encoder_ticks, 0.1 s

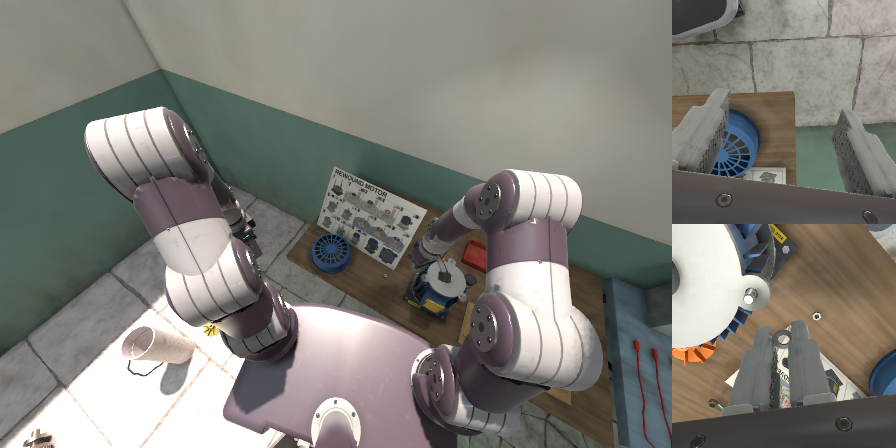R joints -5 19 38 104 -2 19 -30, 384 -160 212, 0 -1 -100, -60 80 -1, 14. L joints 42 6 25 122 1 26 -71, 269 378 298, 1 0 -100, 47 88 0, 80. Torso joints 849. Base. Camera 10 20 914, 55 16 -82, 27 -96 0
1986,2267,2476,3234,2026,2263,1709,14,2531,2115,2336,3440,2056,2346,1238,80,849,0,0,2048

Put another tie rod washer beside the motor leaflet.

1917,2372,2482,3144,2045,2239,1955,7,2531,2115,2336,3440,2057,2346,1237,80,849,0,0,2048
